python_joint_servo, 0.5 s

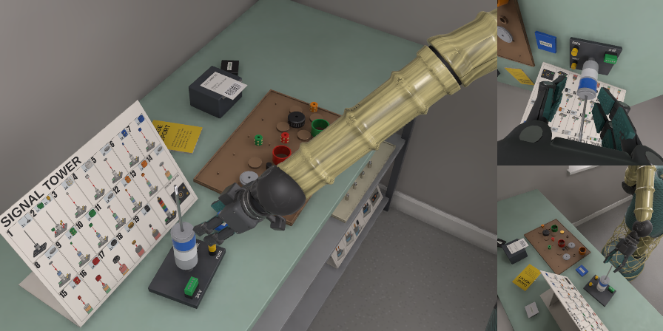R joints 151 -11 42 100 -66 -36 86, 739 220 205, 61 4 -79, -7 100 0, 57. Torso joints 517. Base. Camera 307 757 1122, 37 -57 -74, -84 -55 0
arm.servo_j([2.630, -0.191, 0.738, 1.741, -1.149, -0.623, 1.495])
arm.gripper.move(0.057)
torso.move(0.517)
base.move(0.000, 0.000, 0.000)

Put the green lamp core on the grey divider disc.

arm.servo_j([2.580, 0.012, 0.642, 1.860, -1.314, -0.453, 1.311])
arm.gripper.move(0.049)
torso.move(0.516)
